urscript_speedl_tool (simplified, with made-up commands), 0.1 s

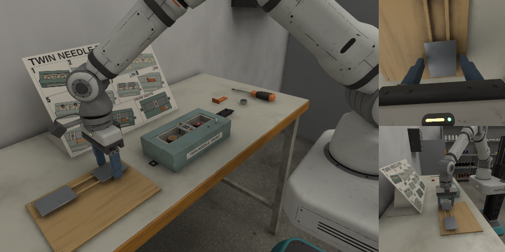R -217 400 516, 0 100 0, -72 0 69, 68. Base. Camera 1229, -2 49 87, 100 4 0

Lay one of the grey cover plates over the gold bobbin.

speedl(in_tool([0.000, -0.004, 0.004, 0.00, 0.00, 0.00]), a=5)
rq_move(191)
set_base([0.000, 0.000, 0.00])
